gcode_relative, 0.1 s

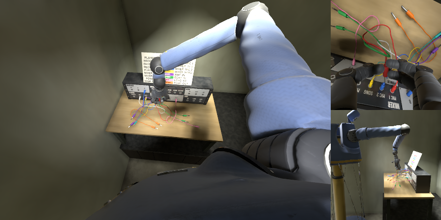R 709 -169 176, 24 -6 -97, 15 99 -2, 4, tips 0 -15 159, 15 9 159, -15 15 161. Head -19 53. Camera 126 -12 856, 57 -20 -80, -32 -95 1

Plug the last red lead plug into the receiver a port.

G91 G1 X9.2 Y18.9 Z1.4 A-0.2 B-0.2 C-1.9 S0.0
